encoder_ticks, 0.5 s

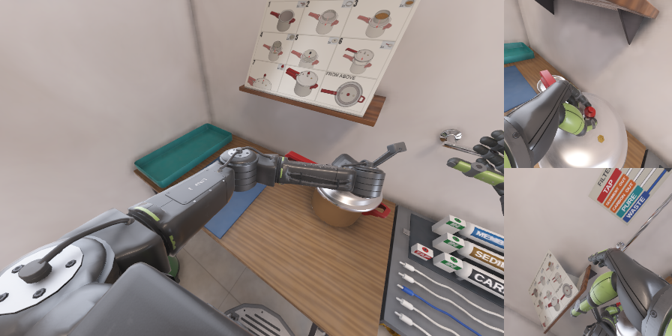R joints 16 27 10 143 32 -54 102, 457 -206 474, 59 79 16, 79 -61 10, 96, tips 15 -12 123, 21 106 124, 4 106 125, -13 107 122, -28 104 102. L joints 77 -1 -86 75 19 -84 145, 626 -103 234, 56 -46 -69, -64 -77 -1, 13, tips 14 -26 125, 15 -64 126, 7 -44 64, -10 -42 56, -22 -41 51. Torso joints 452. Base. Head 26 44. Camera 98 34 645, 65 32 -69, 44 -90 0
2226,2350,2160,3677,2414,1428,3207,96,15,-12,123,21,106,124,4,106,125,-13,107,122,-28,104,102,2920,2037,1072,2906,2265,1093,3697,13,14,-26,125,15,-64,126,7,-44,64,-10,-42,56,-22,-41,51,452,0,0,2048,2342,2544

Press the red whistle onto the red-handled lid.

2223,2349,2160,3676,2414,1432,3205,96,15,-12,123,21,106,124,4,106,125,-13,107,122,-28,104,102,2951,2057,1087,2959,2297,1052,3688,29,14,-18,124,15,-75,126,6,-44,71,-10,-40,63,-22,-40,57,453,0,0,2048,2342,2544
